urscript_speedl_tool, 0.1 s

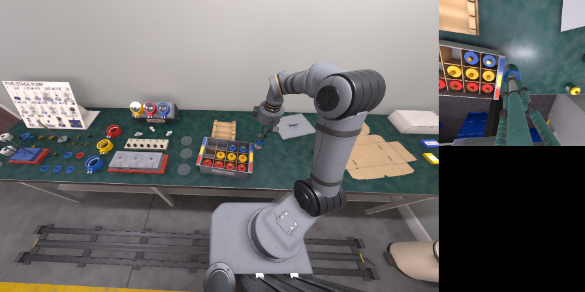R 214 587 467, 1 100 -1, 72 0 70, 15. Base. Head 0 54. Camera 764, 0 81 58, 100 0 0

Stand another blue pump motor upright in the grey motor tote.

speedl(in_tool([0.194, -0.130, 0.000, 0.00, 0.00, 0.00]), a=5)
rq_move(255)
set_base([0.000, 0.000, 0.00])
set_head([0.00, 0.00])
